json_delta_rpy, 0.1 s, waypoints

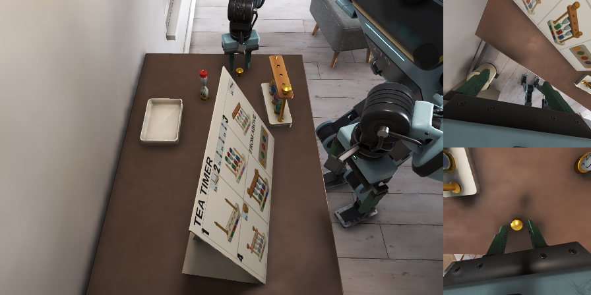R 496 -253 41, -1 0 -100, 99 -12 -1, 42. L 494 337 208, 0 0 -100, 0 -100 0, 110. Base. Camera 847 589 809, -19 -56 -80, -94 33 -1

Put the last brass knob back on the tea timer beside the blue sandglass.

{"right": {"position": {"x": 0.1, "y": 0.4, "z": -24.7}, "rotation": {"roll": -0.1, "pitch": -0.3, "yaw": -0.4}}, "left": {"position": {"x": 0.2, "y": -0.1, "z": -0.1}}, "base": {"forward": 0.4, "left": 0.3, "turn_left": 0.0}}
